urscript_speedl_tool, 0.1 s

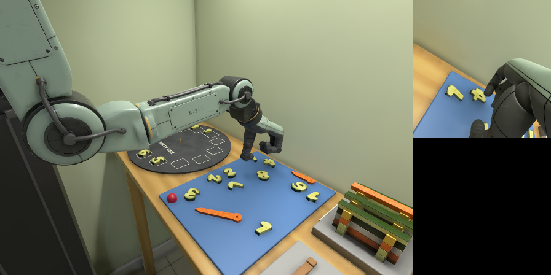R 165 357 585, 1 100 2, 87 -2 50, 31, tips 21 22 130, 22 91 132, 8 52 90, -14 49 79. Base. Camera 1270, 0 44 90, 100 0 0

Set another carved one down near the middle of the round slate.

speedl(in_tool([-0.281, 0.067, 0.002, 0.00, 0.00, 0.00]), a=5)
rq_move(186)
set_thumb([0.000, 0.000, 0.000])
set_index([0.000, 0.000, 0.000])
set_middle([0.000, 0.000, 0.000])
set_ring([0.000, 0.000, 0.000])
set_base([0.000, 0.000, 0.00])
